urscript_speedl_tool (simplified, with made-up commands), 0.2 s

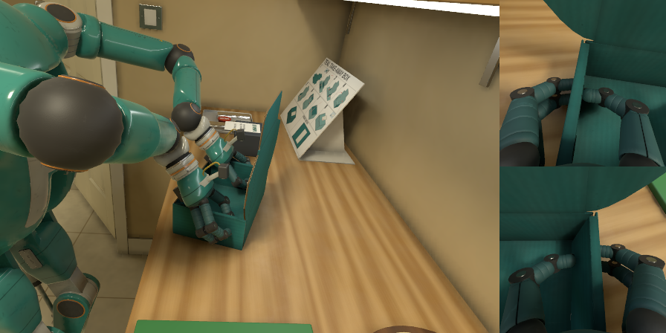R 6 438 546, 62 76 -19, -21 -7 -97, 21, tips 0 -18 128, 12 21 131, -12 19 130. L 54 441 753, 75 66 -10, -12 0 -99, 5, tips 0 7 126, 12 -14 132, -12 -15 132. Base. Camera 466, 5 46 89, 99 -11 0

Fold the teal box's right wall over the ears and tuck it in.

right: speedl(in_tool([-0.002, 0.005, 0.002, 0.18, 0.01, 0.14]), a=5)
right: rq_move(255)
right: set_thumb([0.000, 0.013, -0.011])
right: set_index([0.000, -0.006, -0.006])
right: set_middle([0.000, -0.009, -0.005])
left: speedl(in_tool([0.000, 0.000, 0.000, 0.00, 0.00, 0.00]), a=5)
left: rq_move(255)
left: set_thumb([0.000, 0.000, 0.000])
left: set_index([0.000, 0.000, 0.000])
left: set_middle([0.000, 0.000, 0.000])
set_base([0.000, 0.000, 0.00])
